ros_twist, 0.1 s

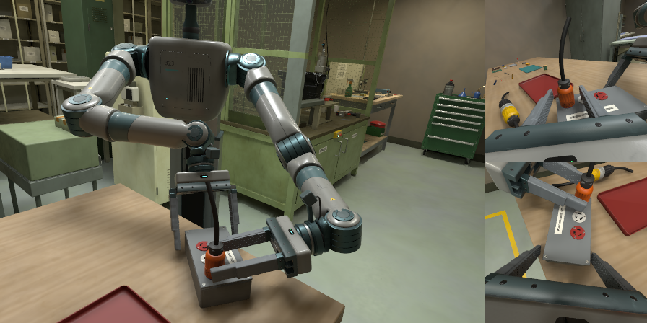R 672 203 28, 50 22 -84, 40 -92 0, 128. L 809 243 83, 27 -94 -20, -96 -28 0, 66. Camera 1282 303 451, -94 -5 -33, -8 99 8

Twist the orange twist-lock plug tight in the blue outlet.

right_twist: {linear: {x: -0.033, y: -0.014, z: 0.099}, angular: {x: 0.00, y: 0.00, z: 0.00}}
right_gripper: {position: 0.128}
left_twist: {linear: {x: -0.027, y: 0.093, z: 0.026}, angular: {x: 0.00, y: 0.00, z: 0.00}}
left_gripper: {position: 0.066}
